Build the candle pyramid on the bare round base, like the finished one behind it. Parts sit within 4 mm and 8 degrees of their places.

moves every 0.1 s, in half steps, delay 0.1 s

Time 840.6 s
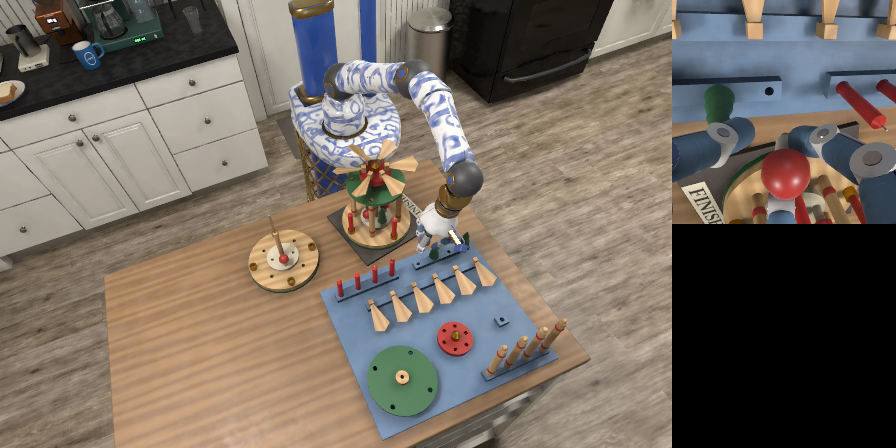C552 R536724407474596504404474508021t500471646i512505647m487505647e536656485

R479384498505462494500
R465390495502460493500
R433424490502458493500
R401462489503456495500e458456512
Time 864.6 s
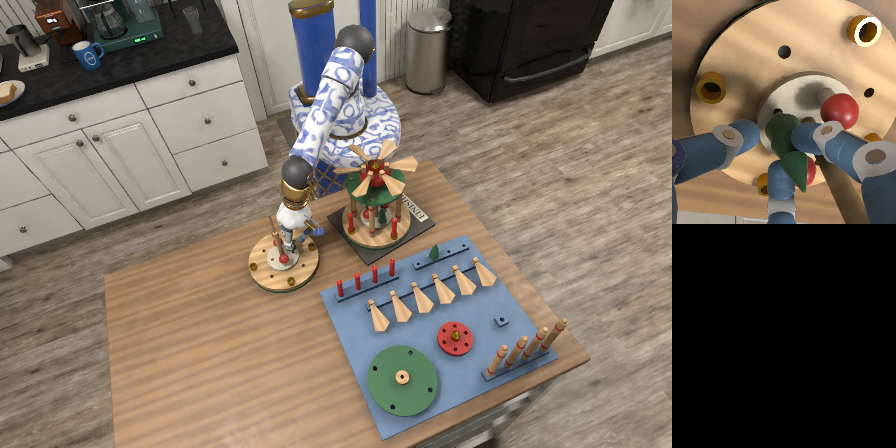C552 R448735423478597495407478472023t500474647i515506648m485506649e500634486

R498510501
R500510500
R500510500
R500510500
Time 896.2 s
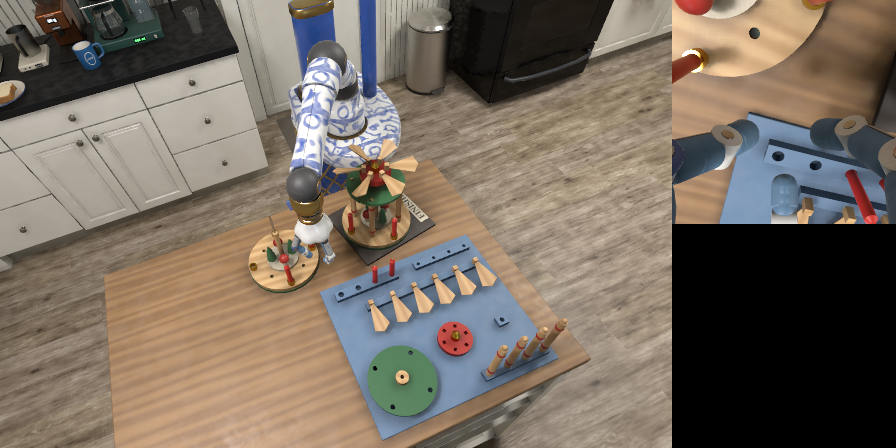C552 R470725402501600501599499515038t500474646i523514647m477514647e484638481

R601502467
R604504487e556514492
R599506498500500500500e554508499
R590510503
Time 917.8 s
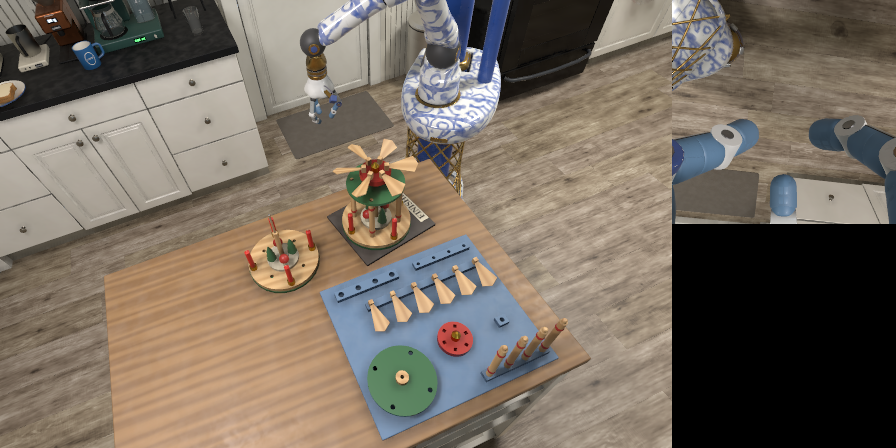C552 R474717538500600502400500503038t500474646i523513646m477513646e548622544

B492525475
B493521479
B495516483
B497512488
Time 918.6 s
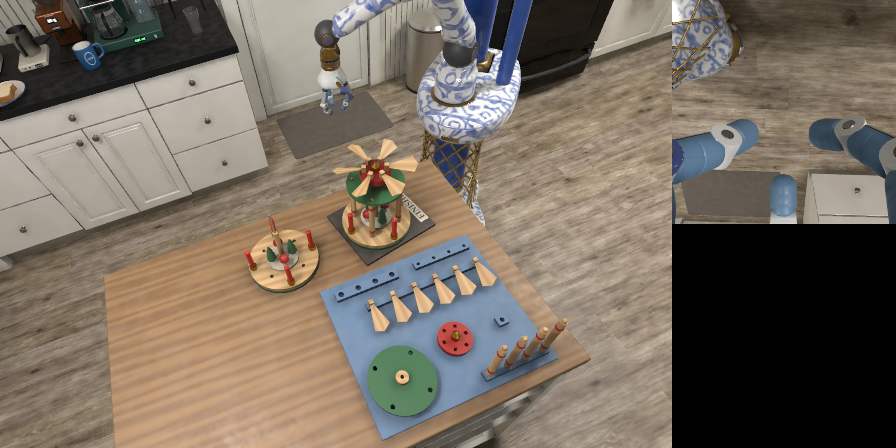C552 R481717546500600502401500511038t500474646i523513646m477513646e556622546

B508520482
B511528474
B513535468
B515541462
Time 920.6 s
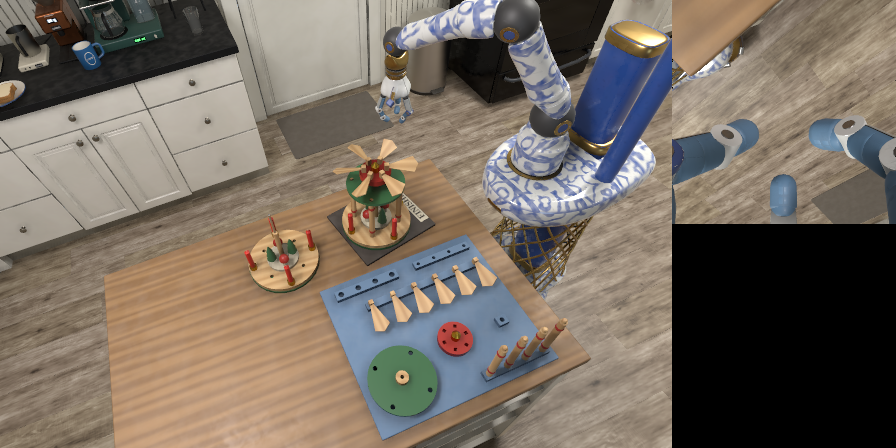C552 R531717527502600501431500572038t500474646i523513646m477513646e589622481

B510527476
B507519482
B503510490
hold
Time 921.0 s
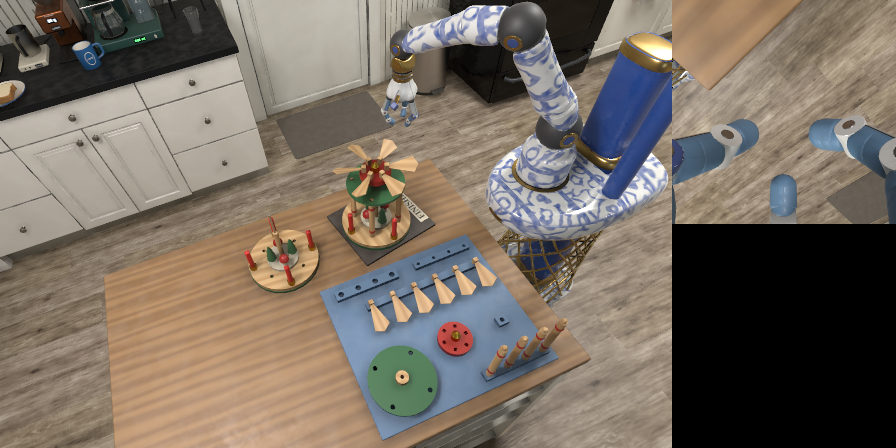C552 R535717523502600501436500577038t500474646i523513646m477513646e589622473

hold
hold
hold
hold
hold
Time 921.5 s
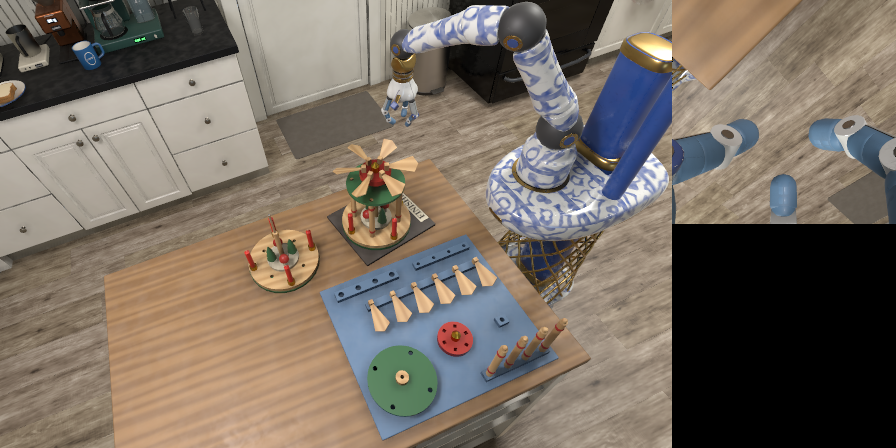C552 R535717523502600501436500577038t500474646i523513646m477513646e589622472

R509490487
R520480469501498502500
R537478441499494504500
R550482421500492506500
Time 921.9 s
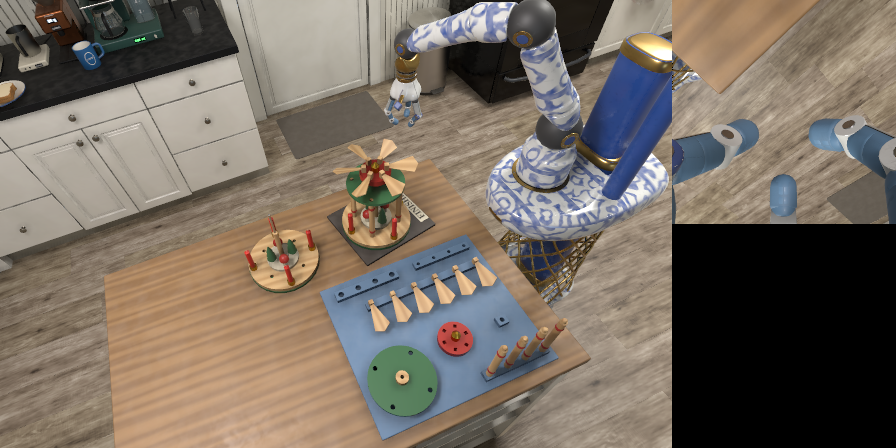C552 R538715519501600502435499576038t500474646i523513646m476513646e593620471

R558486406502492506500
R560486397500492506500
R559486394500490506500
R559486394500488506500
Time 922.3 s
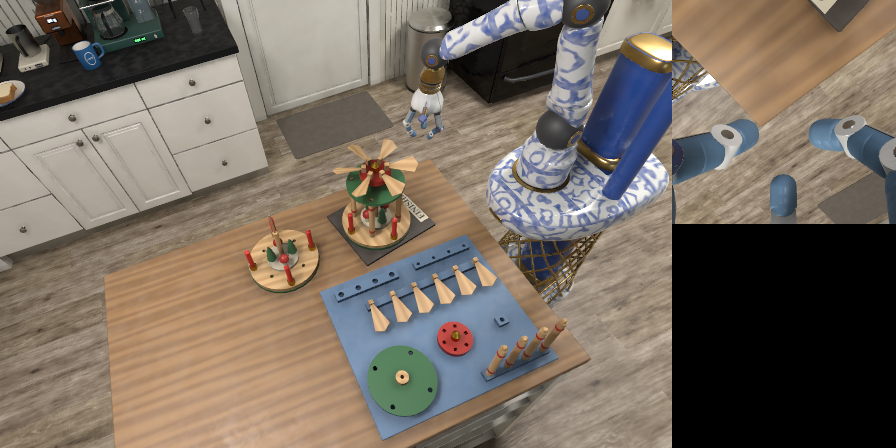C552 R550712498495600502431495572038t500474646i523513646m476513646e618611472

R556486392500488506500
R552486391500488506500
R549486390502488508500
R546486387502488508500
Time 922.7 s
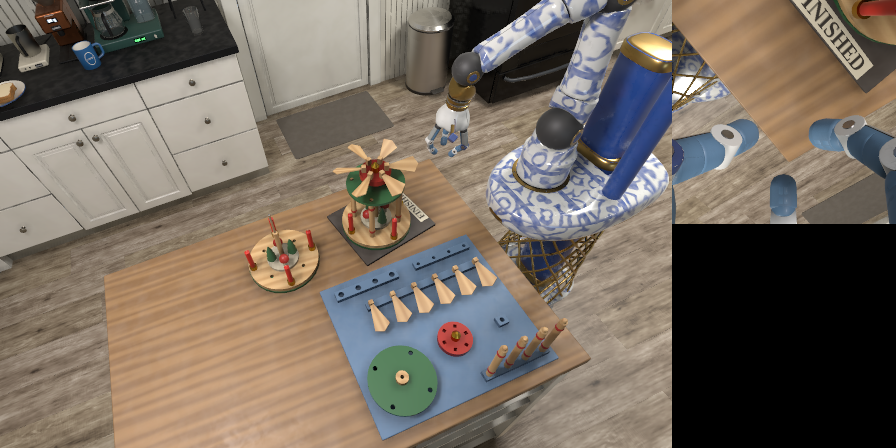C552 R560709475488599503425489565038t500474646i523513646m476513646e639611484

R544486387500488508500
R542486386500488508500
R538486385500486508500
R535486384502486508500
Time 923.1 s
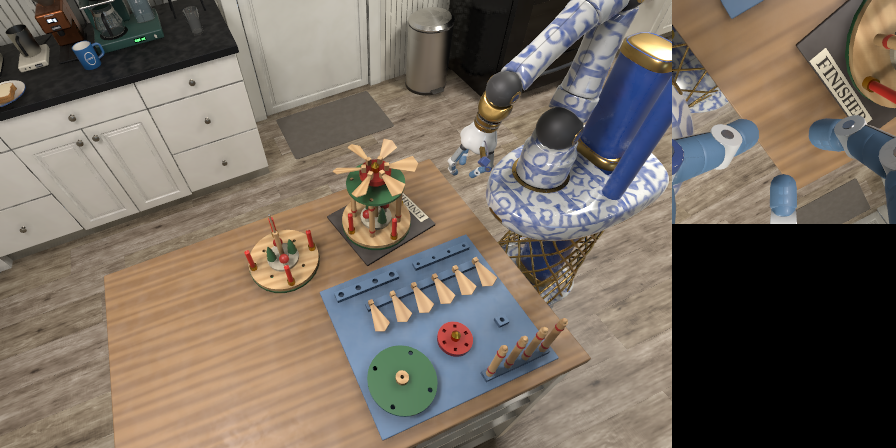C552 R569706451480598504420482557038t500474646i523513646m476513646e645612487

R533488382503486510500
R530488381503486510500
R526486382502486508500
R524486381502486508500
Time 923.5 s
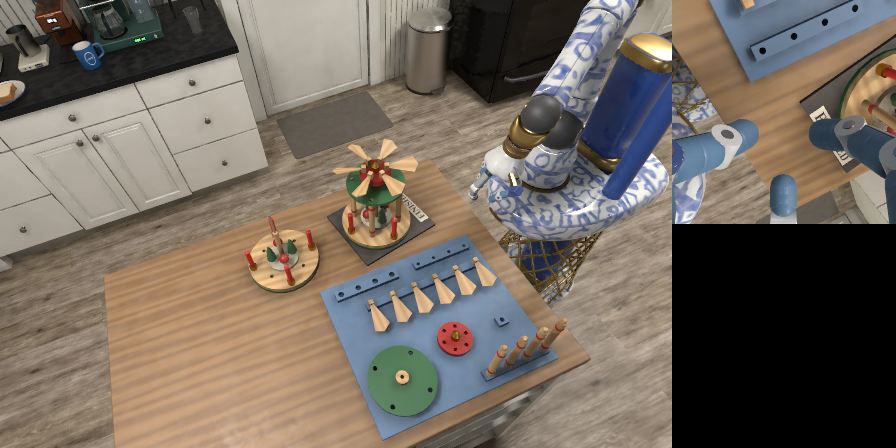C552 R575703426472596505416473548038t500474646i523513646m476513646e641611482

R521488379503486510500
R519488378503486510500
R515488377503486510500
R513488378505486509500
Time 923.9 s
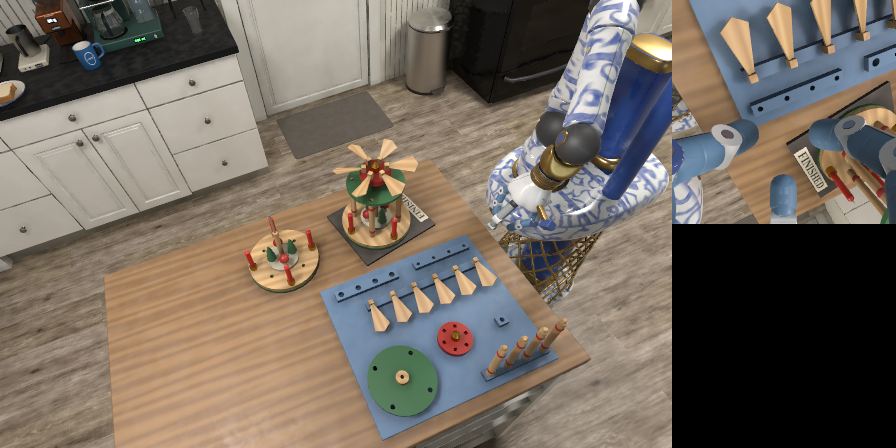C552 R579700401465594505414466539038t500474646i523513646m476513646e632610469

R508488377505486509500
R504488378505488509500e465526406
R502488379505488509500
R501488379505486511500
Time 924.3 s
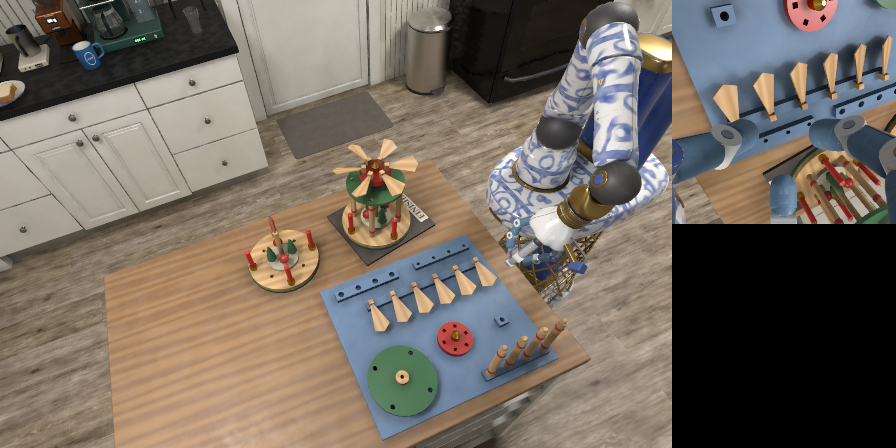C552 R580697375458591506414458529038t500474646i523513646m476513646e622614450

R497488380505488511500
R492490379505490509500
R490490378505490509500
R487498383505488509500
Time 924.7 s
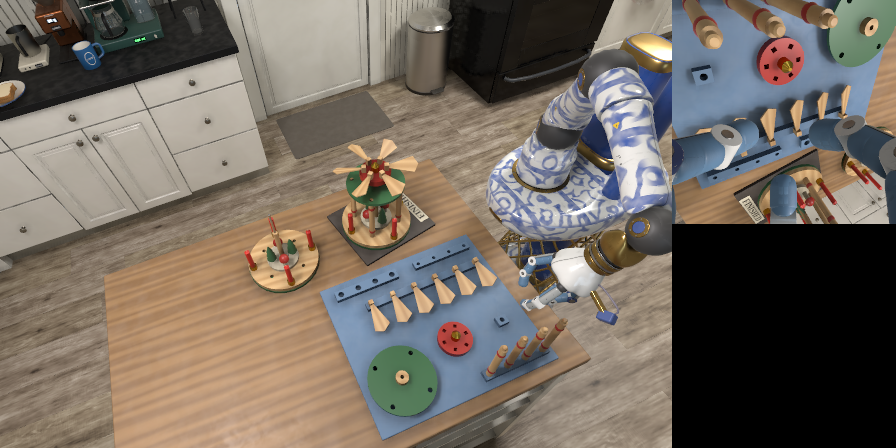C552 R579694349452587507415452520038t500474646i523513646m476513646e618625428

R482538409505490509500
R477580440504492507500
R476602467502492508500
R479602485502492506500
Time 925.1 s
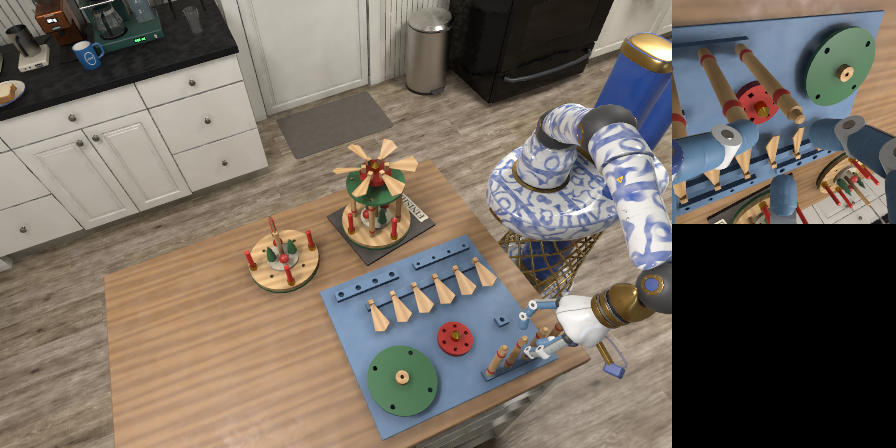C552 R575707331446584507417446511038t500474646i523513646m476513646e617644407

R486582496501494504500
R489556499501498502500
R494526502
hold
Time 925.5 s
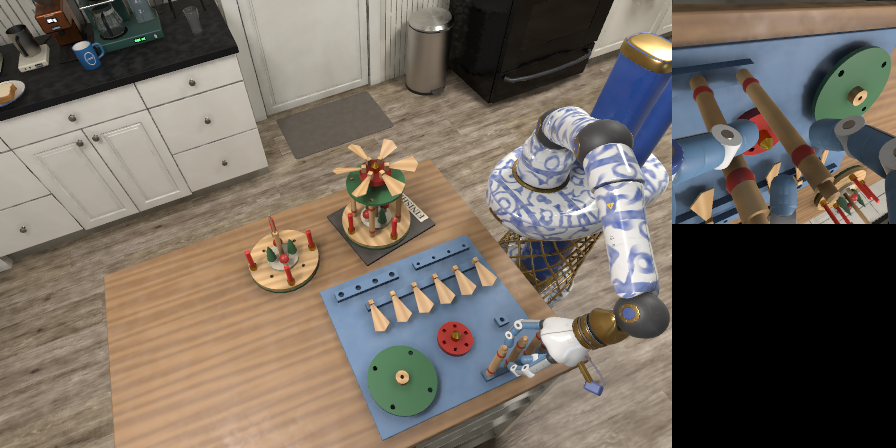C552 R573720331444583507418444509038t500474646i523513646m476513646e616647405

hold
R500500500
R498502501
R492512509
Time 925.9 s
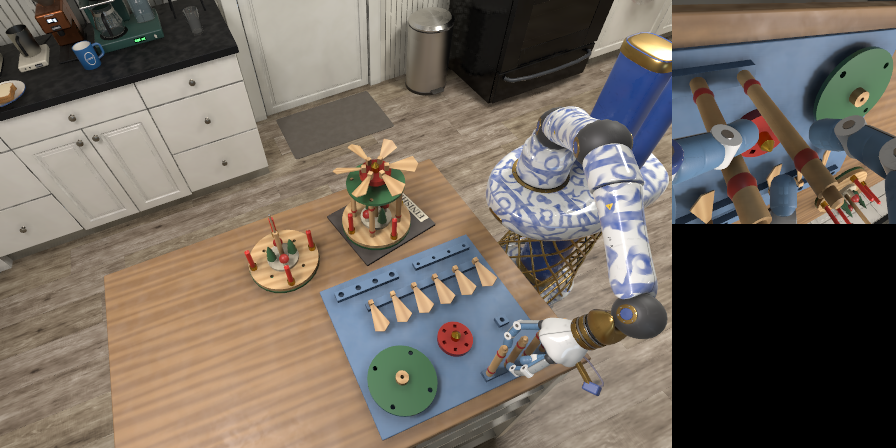C552 R572720331444583506418444509038t500474646i523513646m476513646e616647405

R485522515501500502500
R481528512
R481526506
R488518501
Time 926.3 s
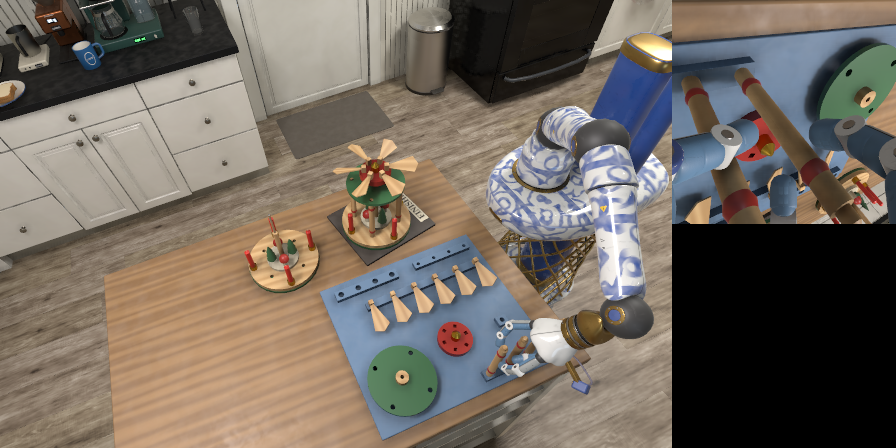C552 R569725333444582507418443509038t500474646i523513646m476513646e615647405

hold
hold
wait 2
Ri495497501m505497501
hold
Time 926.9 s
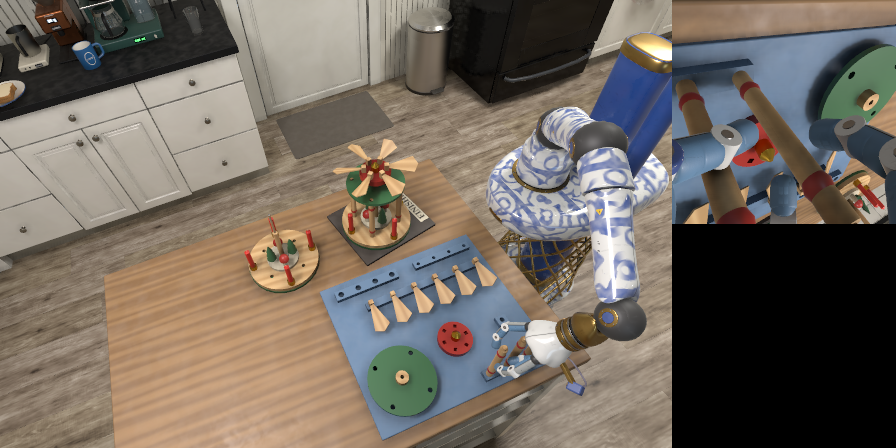C552 R568727333444582507418443509037t500474646i523513646m477513646e614648405

Ri495497501m505497501
Ri495497501m505497501
Ri494497500m506497500
Ri493496499m507496499
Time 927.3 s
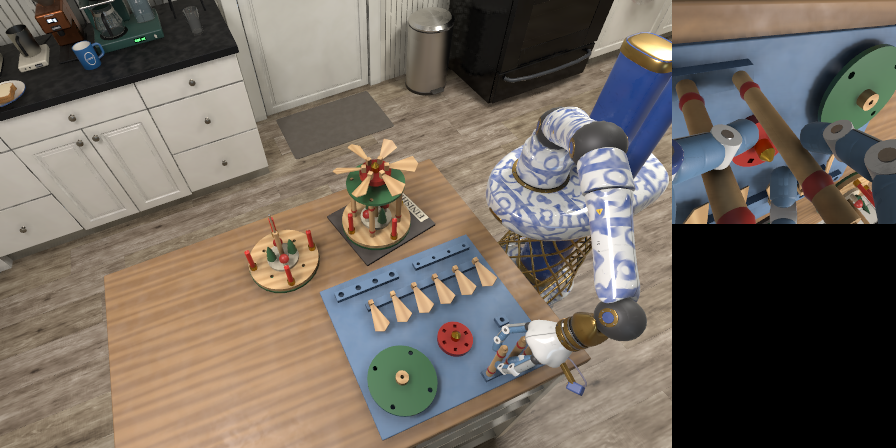C552 R568727333444582506418443509029t500473646i517510648m482510648e614648405

Ri492495498m508496498
Ri491495497m508496497
Ri491496497m509497497
R500500500m510498497
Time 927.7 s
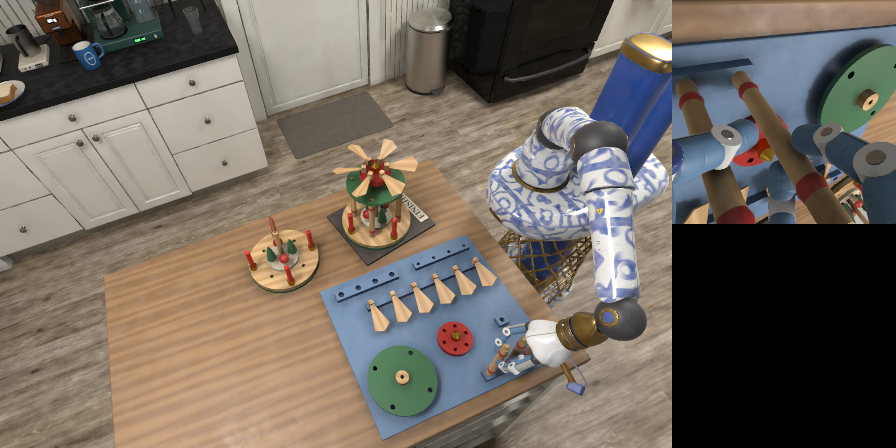C552 R568726333444582506418443509022t500474646i513506648m486506648e614648405

Ri492498497
hold
R500498500
R500478500e492494507
R500452500
